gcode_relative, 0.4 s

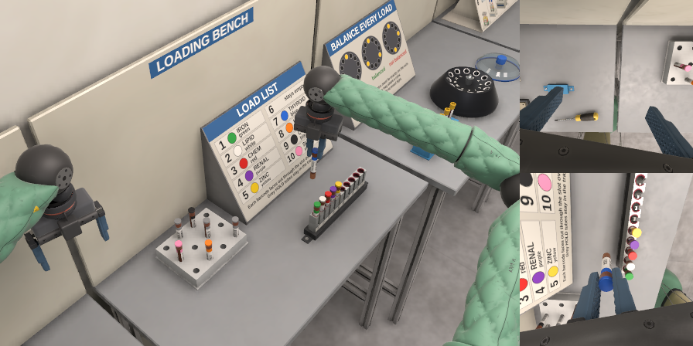R 740 -531 233, 0 1 -100, -86 -50 0, 17. L 733 100 328, 0 0 -100, 0 -100 0, 110. Camera 20 192 1142, 57 -43 -70, -60 -80 0

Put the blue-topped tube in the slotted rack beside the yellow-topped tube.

T1 G91 G1 X-28.0 Y-83.2 Z-8.5 A-0.2 B0.5 C-15.1 S7.5
